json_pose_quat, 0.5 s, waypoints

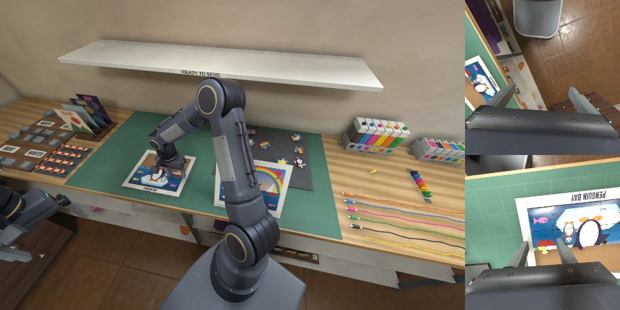R 487 -268 34, 0 0 -100, 91 42 0, 56. L 437 88 240, 0 0 -100, 0 100 0, 110. Base. Head -53 49. Camera 20 -63 674, 39 -53 -75, -80 -60 0
{"right": {"position": [0.487, -0.268, 0.034], "rotation": [0.002, -0.538, -0.843, 0.001], "gripper": 0.056}, "left": {"position": [0.437, 0.088, 0.240], "rotation": [0.001, 0.000, -1.000, 0.000], "gripper": 0.110}, "base": [0.000, 0.000, 0.000], "head": [-0.927, 0.851]}

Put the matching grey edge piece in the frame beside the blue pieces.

{"right": {"position": [0.400, -0.408, 0.061], "rotation": [0.000, -0.737, -0.676, -0.001]}, "left": {"rotation": [0.000, 0.000, -1.000, 0.000]}, "base": [0.000, 0.000, 0.001]}
